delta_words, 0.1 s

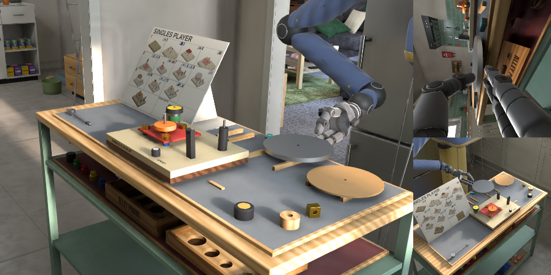R 340 475 1367, -65 19 -74, 11 98 15, 17, tips 0 -26 174, 15 14 190, -15 13 190. Base. Camera 500, 1 33 94, 100 -3 0

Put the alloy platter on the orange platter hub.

R left 11 up 1 near 13 open 1t500499500i500500500m500501501 B500500500
